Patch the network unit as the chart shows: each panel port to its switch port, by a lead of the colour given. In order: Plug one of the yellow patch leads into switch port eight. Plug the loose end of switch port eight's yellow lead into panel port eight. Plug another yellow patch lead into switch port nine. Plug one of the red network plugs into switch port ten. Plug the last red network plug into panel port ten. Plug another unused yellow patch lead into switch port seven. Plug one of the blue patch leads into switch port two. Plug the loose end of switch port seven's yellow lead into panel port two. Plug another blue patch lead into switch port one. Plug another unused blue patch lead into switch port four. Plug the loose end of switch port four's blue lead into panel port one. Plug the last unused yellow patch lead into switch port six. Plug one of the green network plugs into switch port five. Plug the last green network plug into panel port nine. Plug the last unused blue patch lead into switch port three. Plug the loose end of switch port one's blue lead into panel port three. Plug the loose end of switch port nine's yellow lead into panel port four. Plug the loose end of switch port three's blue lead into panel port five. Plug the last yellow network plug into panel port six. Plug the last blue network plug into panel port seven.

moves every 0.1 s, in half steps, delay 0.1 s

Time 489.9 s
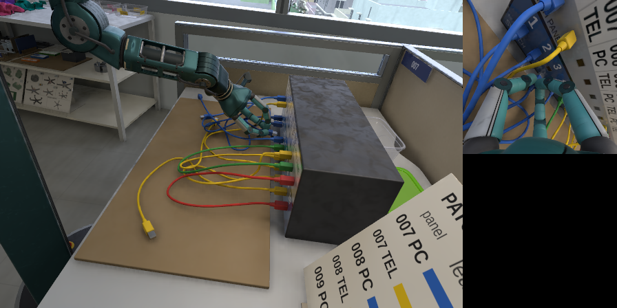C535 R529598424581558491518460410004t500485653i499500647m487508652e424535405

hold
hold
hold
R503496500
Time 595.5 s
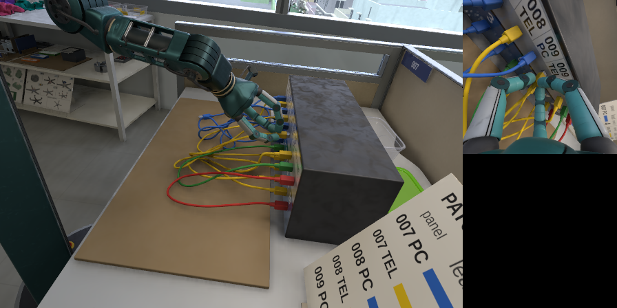C535 R529582392581558490518459411011t500482652i504502648m484509652e425526403

R490508503500498500500t500501500i500500499m501499500
R494508501i498499498
R497504500
hold
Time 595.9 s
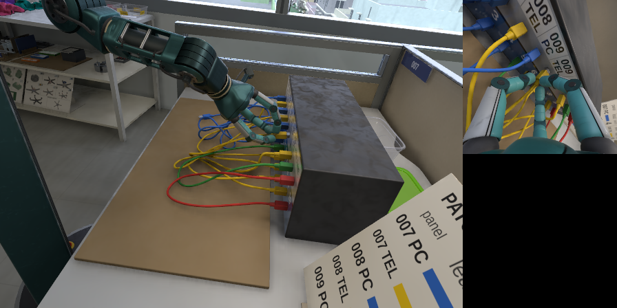C535 R527583392581558490519459411012t500482652i507504649m485509652e424526404

Rt500503500i506503503m502499500
Rt500504500m503498501
Rt500504501i506504504
Rt500504500m504498500
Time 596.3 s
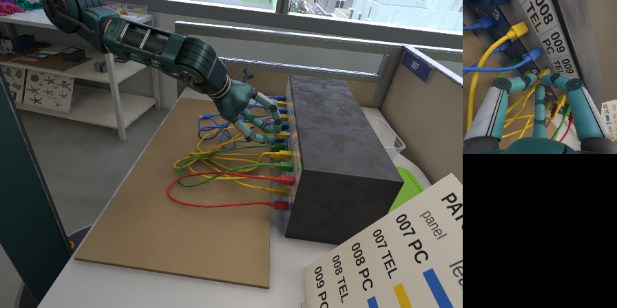C535 R527583392581558490519459411012t500485652i511506651m487508652e423526404

Rt500505500m505497500
hold
Rt500503498i496498498m504498497
Rt500510495i488493494m512493493
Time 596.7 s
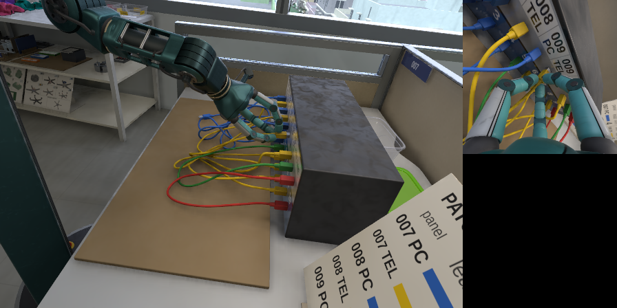C535 R527583392581558490519459411009t500488653i513507653m489506654e423526404

Rt500515492i482490490m518490488
Ri483490490
Ri484491490
R500504500t500515492i484491490m518489488
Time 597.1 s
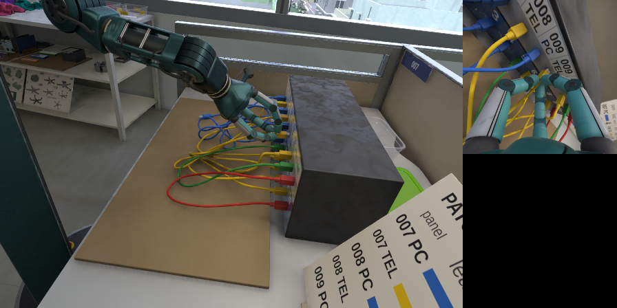C535 R527582392581558490519459411005t500489652i509505651m490506652e423526404

Ri484491490
hold
hold
hold
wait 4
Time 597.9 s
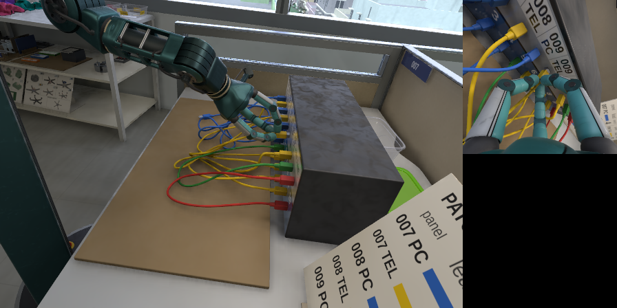C535 R527583392581557490519459411005t500489652i509505651m490506652e423526404

R502502501
R504502501
R507500501
R511500499
R516500500
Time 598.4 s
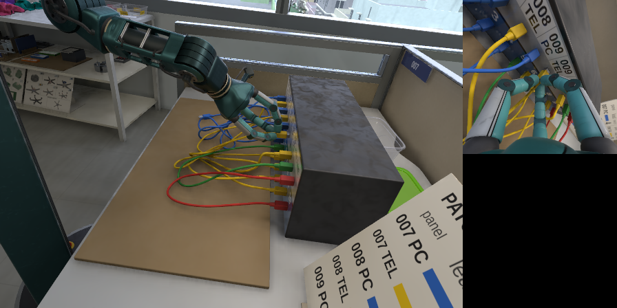C535 R527582392581558490519459411005t500489652i509505651m490506652e424526404

R518500499
R522498497t500512494i489493493m515491491
R525496497t500507497i494497497m510494495
R527496495t500506497i496498498m508495496
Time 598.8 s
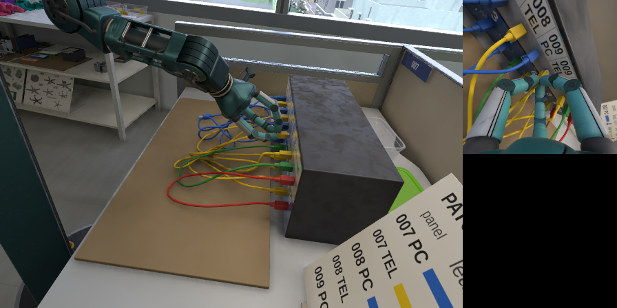C535 R528582392580559490519459411005t500489652i508505650m490506653e425526403

hold
hold
hold
R525494494
R527492495
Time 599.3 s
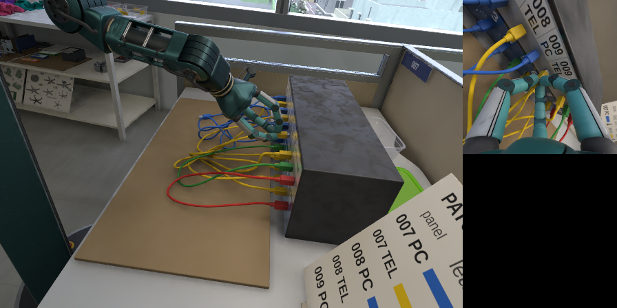C535 R528582392580559491519460411005t500489652i508504650m489506653e425526403

hold
R524494496
hold
hold
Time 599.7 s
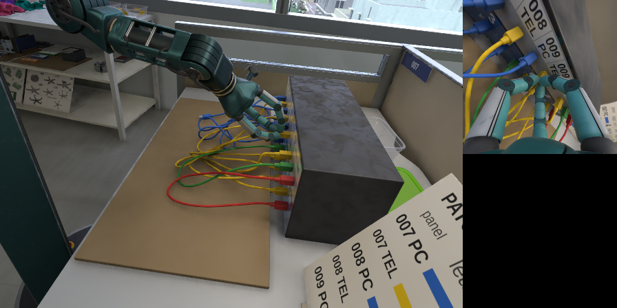C535 R529582392580559491519460411004t500489652i507504650m489506653e426526403

hold
R510500497
R504502498
R501504498
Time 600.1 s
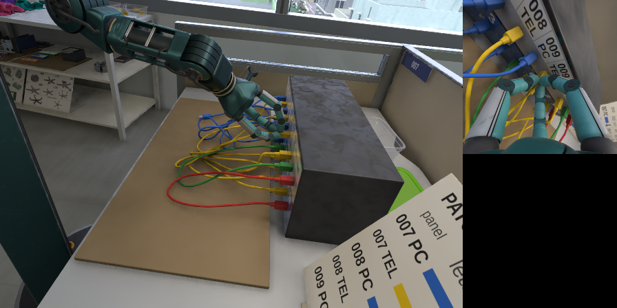C535 R529582392580559491519459411005t500489652i507504650m489506653e426526403

R498504499t500507497i496498498m509495495
Rt500504498i499499499m506496496
Rt500498499i504502501m500500498
Rt500494500i508504502m496503500
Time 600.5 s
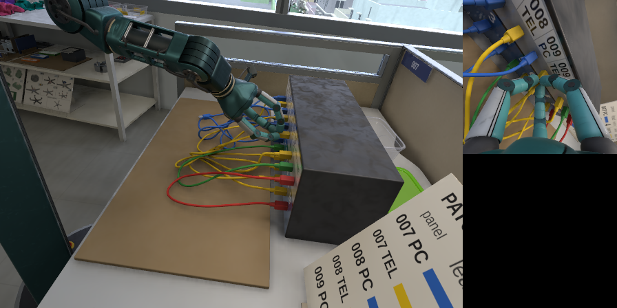C535 R529582392581558490519459411005t500489652i508504650m489506652e425526403

Rt500494500i508505502m495503500
Rt500495501m495503501
R499500502t500498500m498501500
R496498502
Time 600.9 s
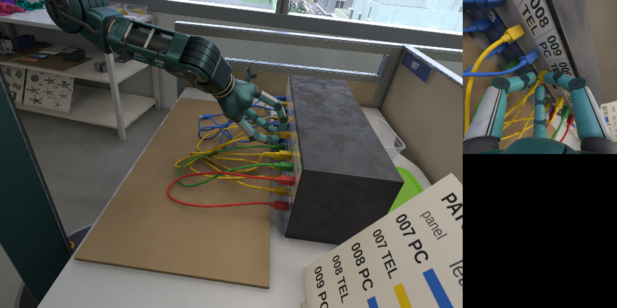C535 R529582392581558490519459411019t500482653i515509652m485509652e425526403

R493496502t500498500i502501500m498501500
R486490502
R478480503t500498500
R472462503
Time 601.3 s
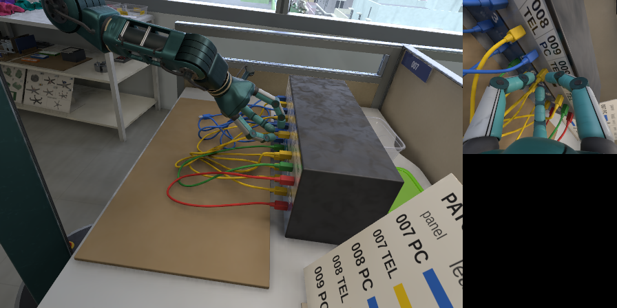C535 R527581393581558490519459411023t500480652i517510652m483510652e423526404

R469448504
R476452501
R486464502
R497480500
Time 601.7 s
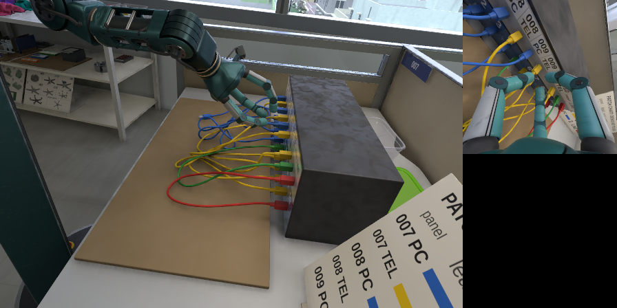C535 R521571393581558490519459411024t500480652i517510652m483510652e417526406

R500492500
hold
hold
hold
R500502510496490499500
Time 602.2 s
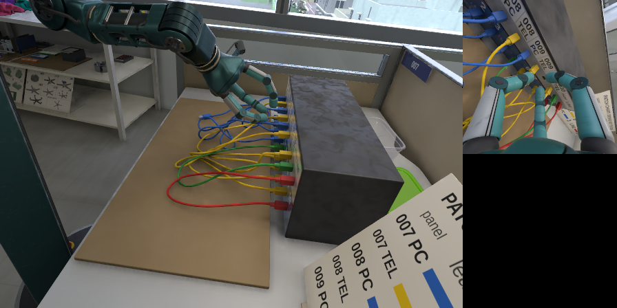C535 R521569393581558490519459411024t500480652i517510652m483510652e416526407

R501502518491476498500
R502504530487460497500
R501504537484450495500
R501504541483446492500
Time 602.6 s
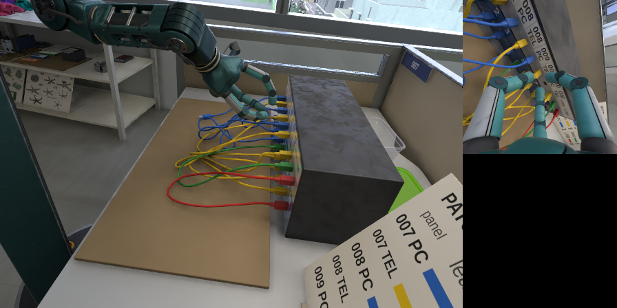C535 R521570397582557501533454418024t500480652i517510652m483510652e417526406

R498504542483444492500
R498504542485444493500
R498502542485444493500
R500502538486444492500
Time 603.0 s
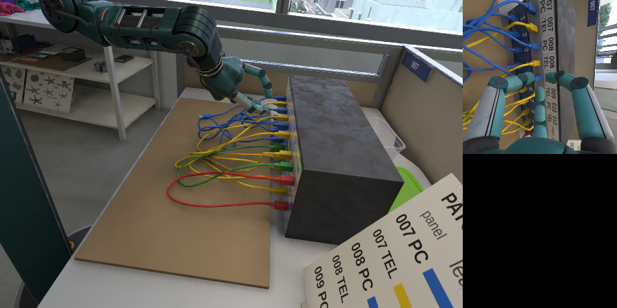C535 R520571407580553528558442443024t500480652i517510652m482510652e423526404

R500502538488444493500
R497500539488444493500
R496500538486444492500
R497500536488442493500
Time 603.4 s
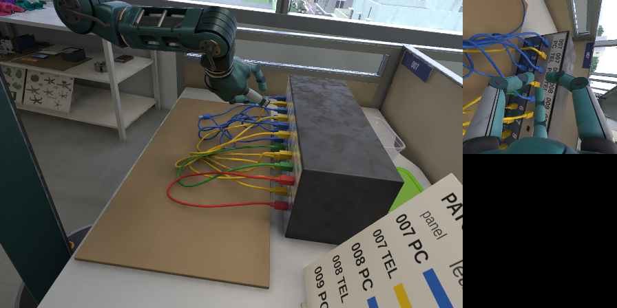C535 R519571416566553553571434476024t500480652i517510652m482510652e431525401

R497498536488444493500
R496498538488444493500
R496498538487442494500
R496498538487442494500
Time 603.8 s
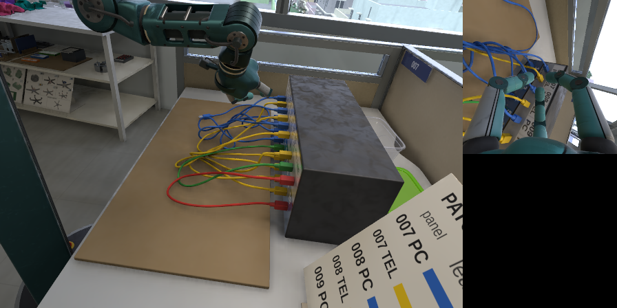C535 R518571424543555571569429513024t500480652i517510652m482510652e441524400

R496498538487444494500
R494498536488444496500
R493498535488444496500
R491500537487444497500
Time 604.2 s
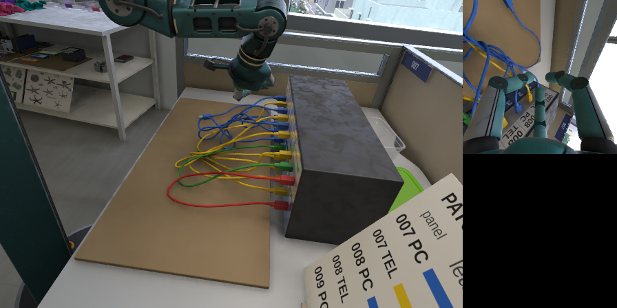C535 R516571433513561578554430547024t500480652i517510652m482510652e452520402

R491500537485444496500
R490498535484444498500
R487500536483444499500
R484500536483444499500
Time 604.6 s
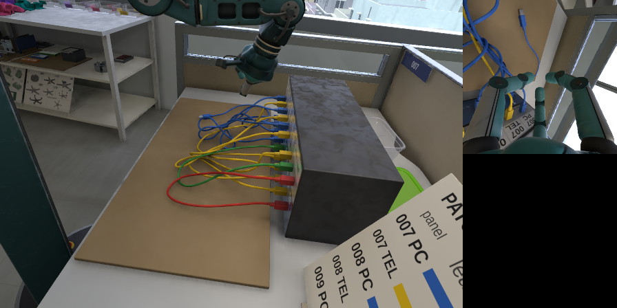C535 R513571440482569570527435571024t500480652i517510652m482510652e462515408

R484500536483446499500
R483500535481446498500
R480500535480446500500
R478502534479446501500
